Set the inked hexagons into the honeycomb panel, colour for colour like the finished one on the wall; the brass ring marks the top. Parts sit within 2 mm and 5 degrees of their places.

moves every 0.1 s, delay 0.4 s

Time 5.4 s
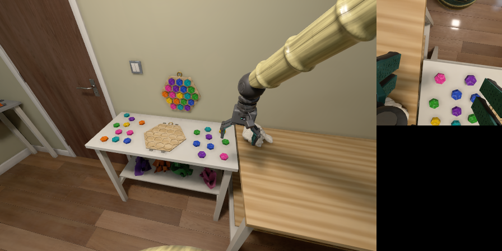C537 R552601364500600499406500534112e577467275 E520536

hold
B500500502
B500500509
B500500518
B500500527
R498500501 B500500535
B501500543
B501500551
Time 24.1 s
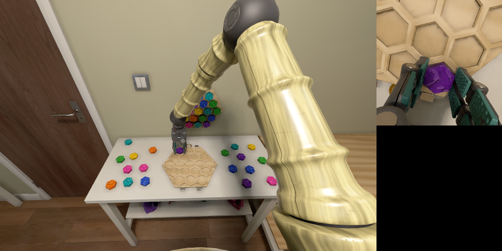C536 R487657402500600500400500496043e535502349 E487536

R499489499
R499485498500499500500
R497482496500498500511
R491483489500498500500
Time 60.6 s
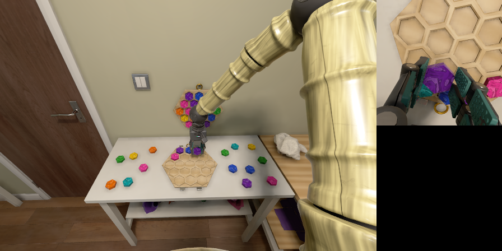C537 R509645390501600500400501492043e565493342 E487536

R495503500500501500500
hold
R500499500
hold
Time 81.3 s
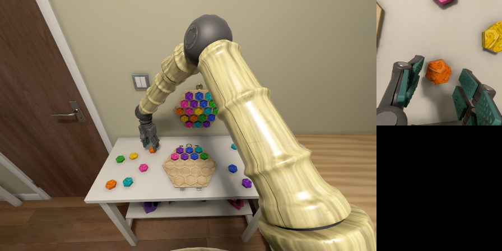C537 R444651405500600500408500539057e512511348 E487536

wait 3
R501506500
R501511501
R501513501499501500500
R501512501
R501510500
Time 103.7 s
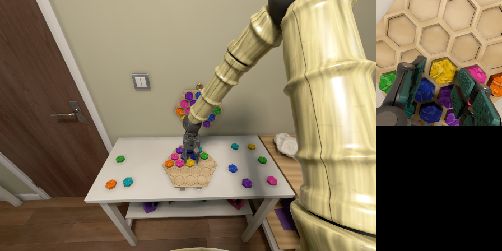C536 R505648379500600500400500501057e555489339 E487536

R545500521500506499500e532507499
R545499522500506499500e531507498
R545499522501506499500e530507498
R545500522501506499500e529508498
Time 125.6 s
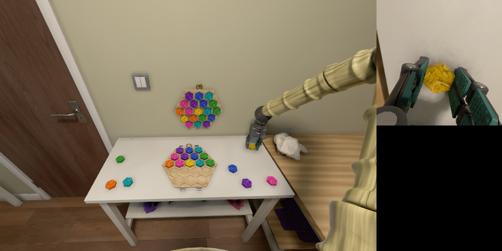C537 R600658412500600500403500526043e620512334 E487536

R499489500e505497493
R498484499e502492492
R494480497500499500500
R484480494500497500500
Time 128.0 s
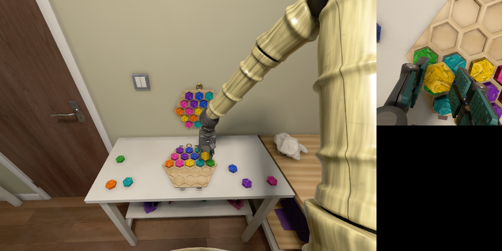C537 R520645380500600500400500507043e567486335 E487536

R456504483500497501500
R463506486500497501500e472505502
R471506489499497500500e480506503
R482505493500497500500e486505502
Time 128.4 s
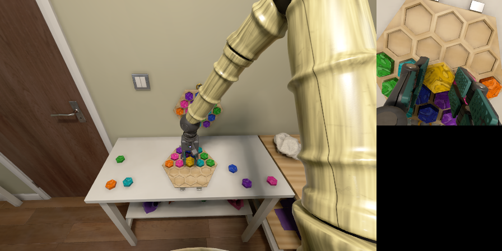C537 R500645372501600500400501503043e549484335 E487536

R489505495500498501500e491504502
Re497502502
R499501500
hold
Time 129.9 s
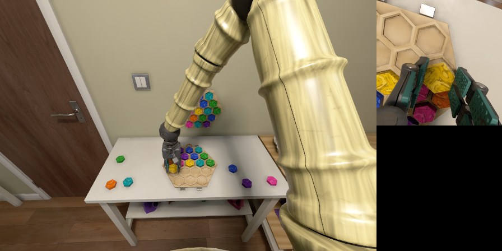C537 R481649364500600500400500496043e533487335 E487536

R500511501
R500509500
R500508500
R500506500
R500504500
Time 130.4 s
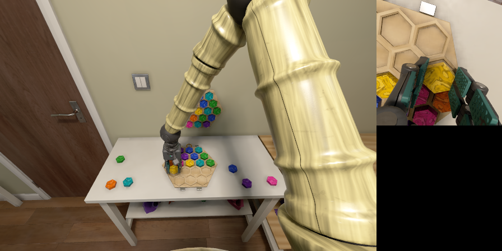C537 R481652364500600500400500497043e531489337 E487536

hold
hold
R500500500
hold
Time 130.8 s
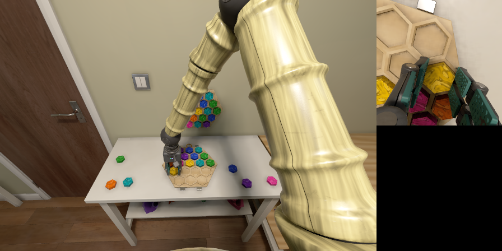C537 R481656365500600500400500497043e529491338 E487536

hold
hold
R500500500500500500510
hold
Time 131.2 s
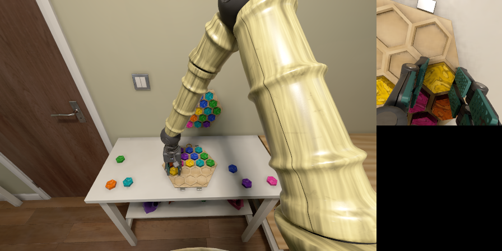C537 R481656365500600500400500497043e528491338 E487536

hold
R500500500
R500498500
R500493500500500500493
R499488499
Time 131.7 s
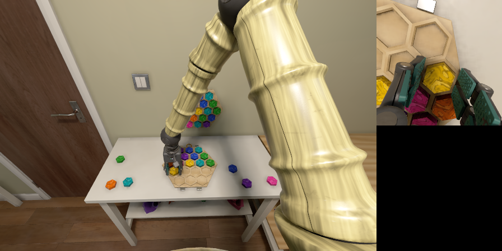C537 R481656365500600500400500497053e529491338 E487536

R497484499
R492483498500499500511
R482485496
R471490493500499500500
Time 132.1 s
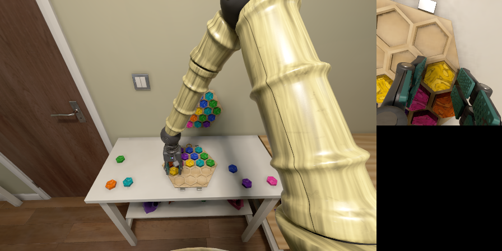C537 R481654365500600500400500497046e529490338 E487536

R460496490e476503496
R453499489500499500500e470506497
R452500489500499500500e468507497
R451500488500499500500e468508496
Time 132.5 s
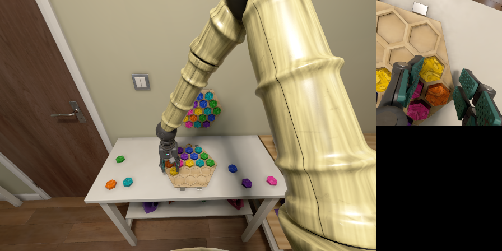C537 R476648363500600500400500496057e530487334 E487536

R451500488500499500500
R452500488
R452500488500499501500
R451500488500498501500e473512496
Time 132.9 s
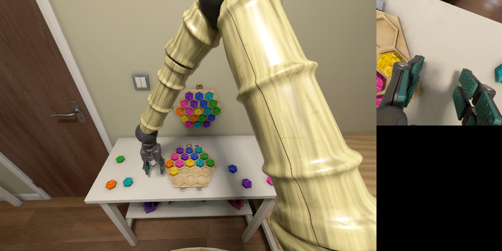C537 R456647359500600500400501494057e518489332 E487536

R452501489e473513497
R453502489e471514495
R454503489500499501500e472515495
R459505490e480518502
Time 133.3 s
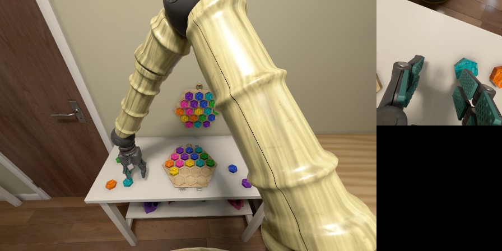C536 R435647354501600500400501493057e504493329 E487536

R466506492500499501500e489520510
R476506494e494519512
R485506497500499500500e498514511
R492504498e499509508
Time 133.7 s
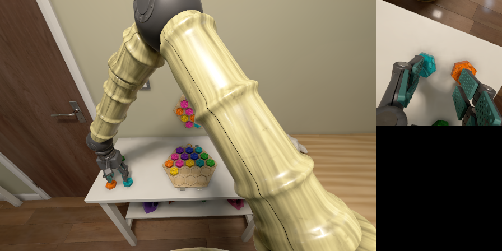C536 R415648349501600500400501491057e492499328 E487536

R497502499
hold
hold
R501505500e502505504
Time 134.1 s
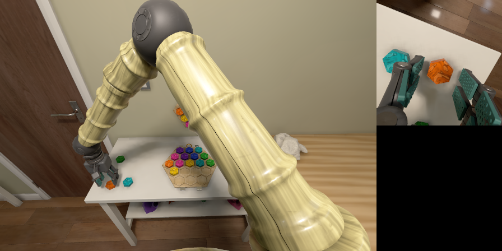C537 R406651347501600500401501489057e488507332 E487536

R501510501e502509508
R501513501e502511510
R500512501500501501500e501511509
R500510499e500508506
R500507499
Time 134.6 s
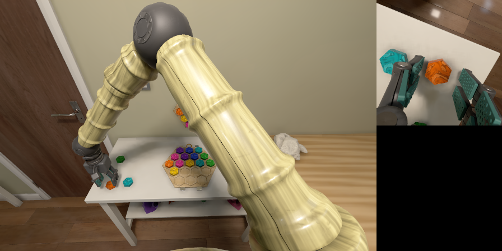C536 R405652347500600500401500489057e488508333 E487536

R500504500
R500502500
hold
R500500500500500500480
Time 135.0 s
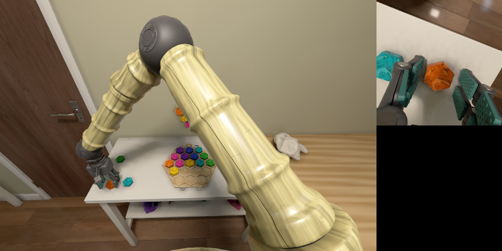C537 R405657347500600500400500490057e488513337 E487536

hold
hold
hold
hold
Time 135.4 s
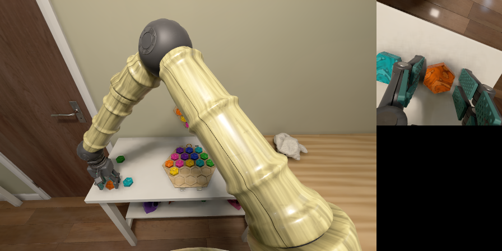C537 R405658347500600500400500490057e488513337 E487536

R500500500500500500492
hold
hold
R500495500
R500490500
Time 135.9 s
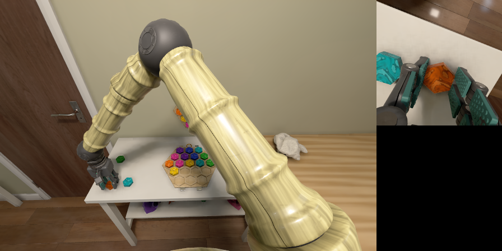C537 R405658347500600500400500490043e488514337 E487536

R502484500
R506481500
R515481503
R526482506500501500500e525483503
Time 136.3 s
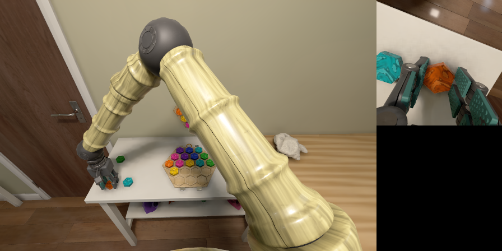C537 R405657347500600500400500490043e488513337 E487536

R538484507e533481505
R547487509e537480504
R550492510500501499500e537483504
R550497510
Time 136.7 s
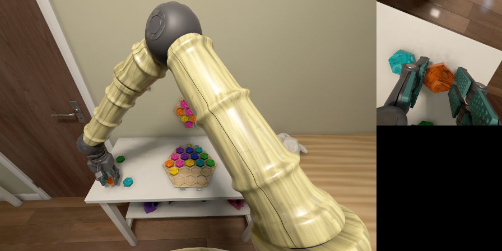C536 R410650348500600500400500490043e493507336 E487536

R551500511499501499500
R550500510e535489505
R550500510500501500500e535490504
R551500510e535490502
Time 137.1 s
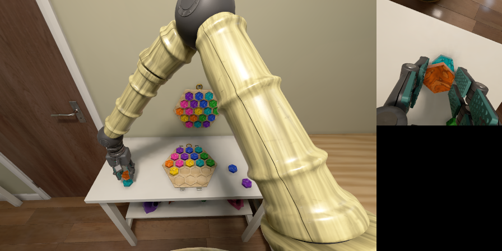C536 R430645352499600501400499492043e508499337 E487536

R550500510500501499500e535492501
R550500510500501499500e536493501
R550501510e536494501
R550501510500501499500e535494500
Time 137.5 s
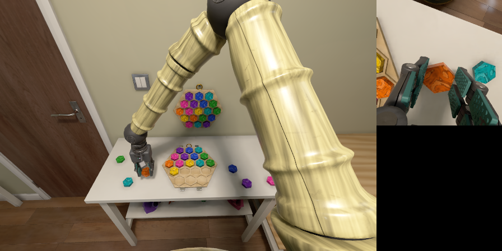C537 R452645356499600500400499493043e523494339 E487536

R548502510e533496500
R545504509500501499500e531498499
R538506507e524500500
R529506506e517500500
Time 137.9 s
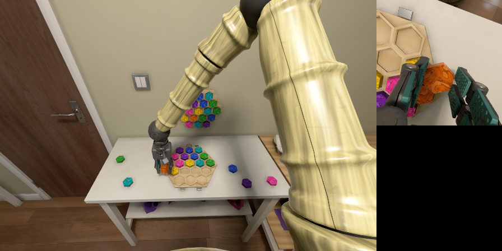C537 R474645361499600500400499494043e540491340 E487536

R518505504500501500500e509501501
R510505502e504501501
R504503501e500501501
R501501500501500499500e499500500
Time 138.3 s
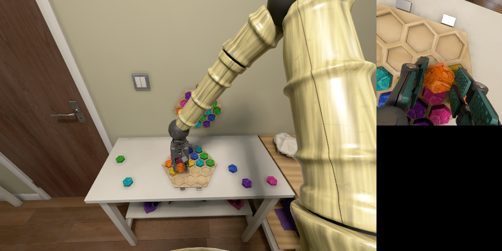C537 R491647364499600500400499495043e553490340 E487536

Re499499500
hold
R500500500
R500504500
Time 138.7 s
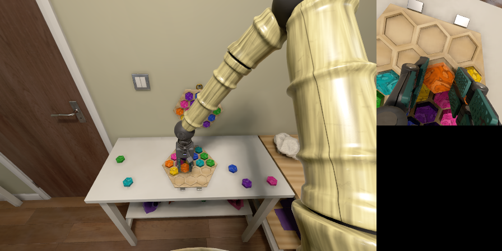C537 R496649365499600500400499496043e556490340 E487536

R499508500
R499511500
R499511500
R499510500
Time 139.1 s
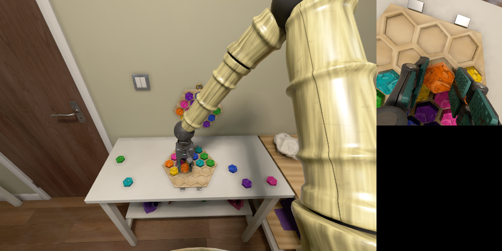C537 R496649365500600500400500496043e556490341 E487536

R500508500
R500505499
R500504499
hold
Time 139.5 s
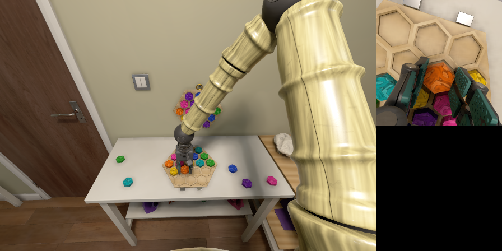C537 R496654365500600500400500497043e552493342 E487536

hold
R500501500500500500510
hold
R500500500
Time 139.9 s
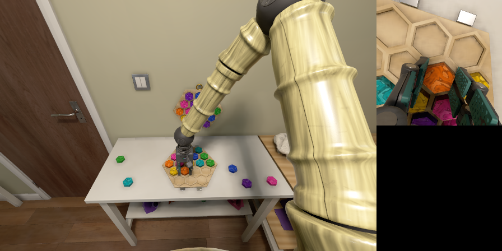C536 R495656365500600500400500496043e550494344 E487536

R499499500
R499494500
R499489500500501500493
R497485500500502500500
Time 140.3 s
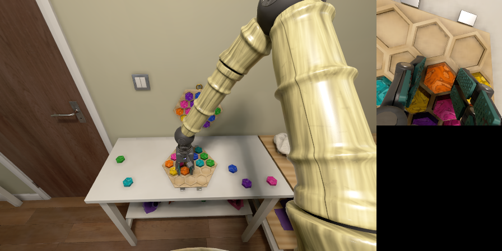C536 R496656365500600500400500496053e550494344 E487536

R493482501500503500504
R484484504500504500500e502496496
R473488506500505500500
R460494509499506500500
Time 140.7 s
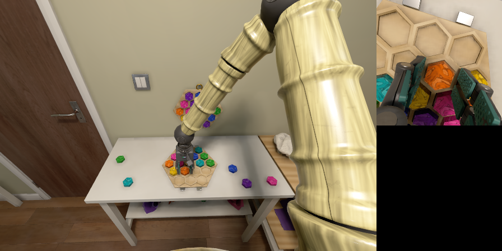C537 R495653365500600500400500497048e552492342 E487536

R450498511500506500500e468510508
R446500512500505500500
R447500512500505501500
R447500512500505501500
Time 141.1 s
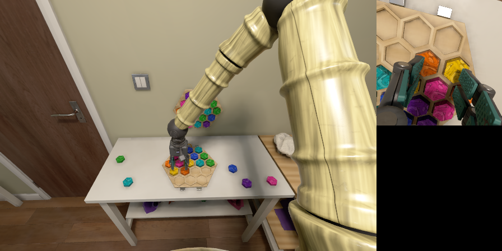C537 R487647367500600500400500504057e551490340 E487536

R447500512500505500500e465515505
R446499512501505501500e466517504
R448500512501506501500e466517503
R448499512500506501500e465518502
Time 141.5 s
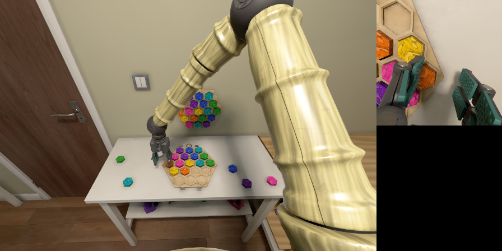C537 R464647372500600499401500512057e536496344 E487536

R447500511500505501500e465519502
R447501512501505500500e464521501
R448502512501505500500
R449503511501505501500
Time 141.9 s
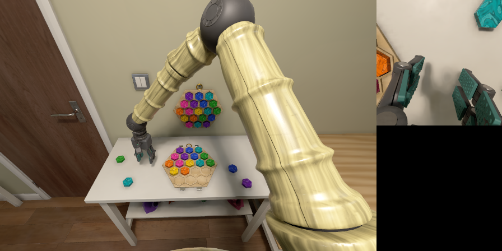C537 R441647378500600500402500520057e521503346 E487536

R454504511501505501500
R461505509500506501500e473523499
R470506507500505501500e480520500
R481506505501504501500e485514499
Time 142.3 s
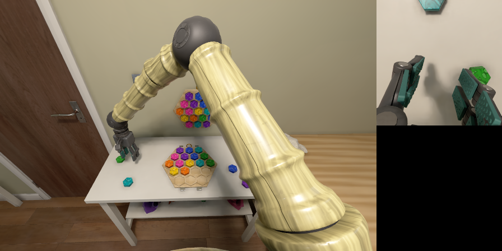C537 R418647383501600499404501528057e505512346 E487536

R489505502501503500500e491508499
R495502501e496504500
Re499501500
hold
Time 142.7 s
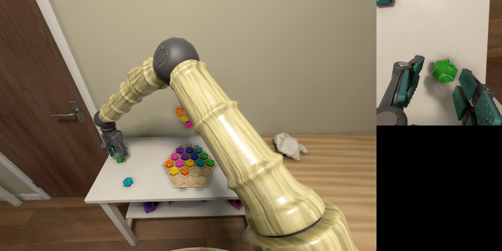C537 R402650386500600499406500535057e493522345 E487536

hold
R501505500
R501511500
R501514500
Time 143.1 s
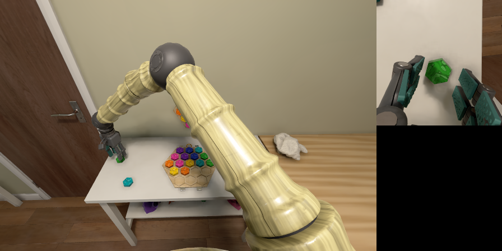C537 R400651387500600500407500537057e490525345 E487536

R500513501
R500510500
R500506500
R501504500
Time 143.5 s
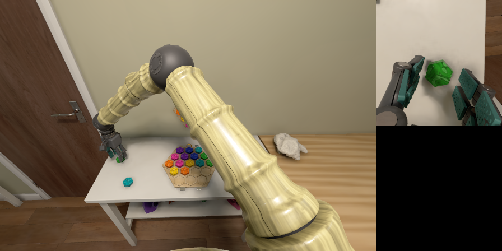C537 R401654386500600500407500537057e490526346 E487536

hold
R500501500
R499500500500500501480
hold
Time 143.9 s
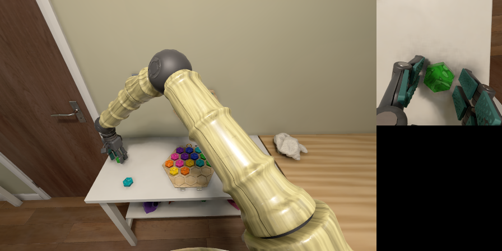C537 R401658387500600500407500537057e488528346 E487536

R500500500500500500500
hold
R500500499
R500500499500500500492
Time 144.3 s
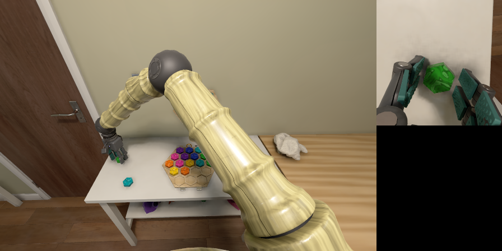C537 R401658387499600500407499537052e488529346 E487536

hold
hold
R500495500
R501489500
